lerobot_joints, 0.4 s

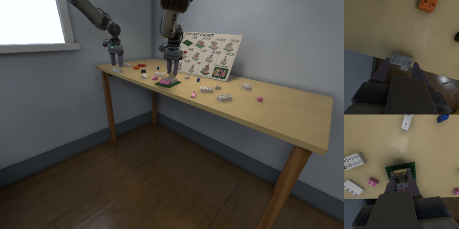R joints -14 4 -45 89 28 -75 8, 234 -30 798, 0 -1 -100, 18 -98 0, 30. L joints -41 5 22 102 -36 -59 25, 126 369 789, 0 0 -100, 13 -99 0, 62. Torso joints 614. Base. Camera -490 -669 1026, 67 58 -46, 67 -74 5
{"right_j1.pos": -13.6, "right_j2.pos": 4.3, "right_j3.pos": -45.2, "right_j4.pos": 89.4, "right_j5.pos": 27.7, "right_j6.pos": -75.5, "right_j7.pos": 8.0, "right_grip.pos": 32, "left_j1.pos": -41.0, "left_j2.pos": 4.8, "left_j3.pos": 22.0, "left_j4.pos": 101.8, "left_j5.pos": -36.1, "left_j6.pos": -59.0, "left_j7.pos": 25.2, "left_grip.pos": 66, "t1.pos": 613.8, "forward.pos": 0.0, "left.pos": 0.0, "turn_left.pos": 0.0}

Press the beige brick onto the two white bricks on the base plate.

{"right_j1.pos": -13.4, "right_j2.pos": 3.7, "right_j3.pos": -44.7, "right_j4.pos": 88.2, "right_j5.pos": 27.3, "right_j6.pos": -74.9, "right_j7.pos": 8.0, "right_grip.pos": 0, "left_j1.pos": -41.0, "left_j2.pos": 4.8, "left_j3.pos": 22.0, "left_j4.pos": 101.8, "left_j5.pos": -36.2, "left_j6.pos": -59.0, "left_j7.pos": 25.2, "left_grip.pos": 66, "t1.pos": 613.8, "forward.pos": 0.2, "left.pos": -0.1, "turn_left.pos": 0.0}
